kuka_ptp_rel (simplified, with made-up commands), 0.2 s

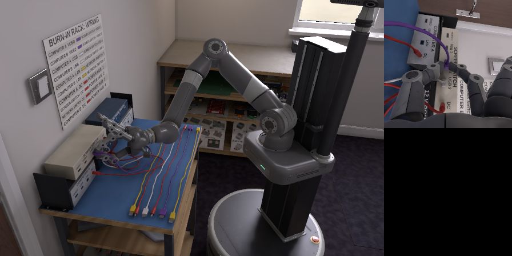R joints 68 56 59 122 -21 -57 -14, 753 -81 106, 98 21 4, -5 6 100, 3, tips 0 -19 175, 30 126 155, 0 8 177, -30 125 156. Torso joints 534. Base. Camera 812 855 756, -34 -78 -52, -92 38 3

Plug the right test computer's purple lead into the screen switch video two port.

PTP_REL {A1 -0.38, A2 0.33, A3 -0.26, A4 -1.18, A5 -0.72, A6 0.76, A7 0.35}
GRIP(0.0)
